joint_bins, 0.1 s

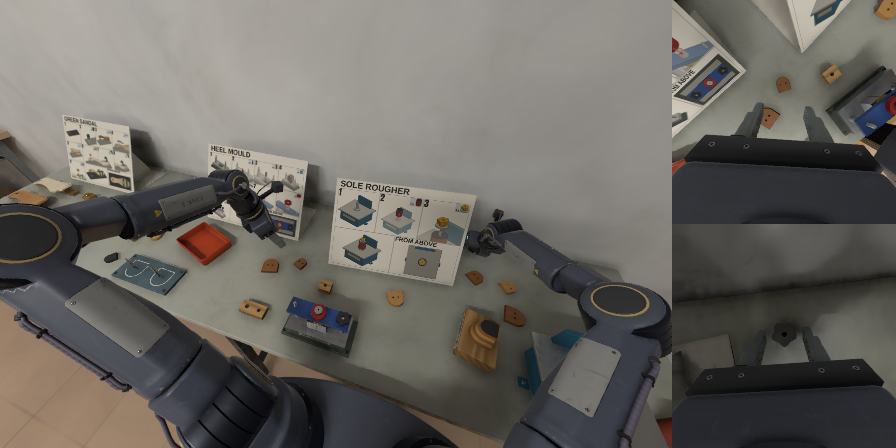R joints 23 66 34 57 110 -42 27, 738 -284 25, 50 -2 -87, -4 -100 0, 52. L joints 71 26 67 101 148 -56 -43, 456 335 178, 24 -25 -94, -72 -70 0, 58. Torso joints 515. Base. Camera 51 25 711, 67 21 -71, 30 -95 0

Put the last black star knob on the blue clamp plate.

128 128 128 128 128 129 128 121 128 128 128 128 128 128 128 134 128 128 128 128
